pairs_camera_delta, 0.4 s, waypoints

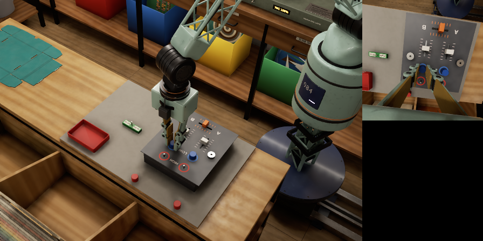R -26 69 1345, -3 66 75, 82 44 -36, 23. Base. Camera 1154, 4 -66 -75

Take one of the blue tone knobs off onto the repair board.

position x=-6 y=-8 z=-26 rotation rx=-0.1 ry=-0.1 rz=+0.0 grip=-23 | base forward=+0 left=+0 turn_left=+0.0
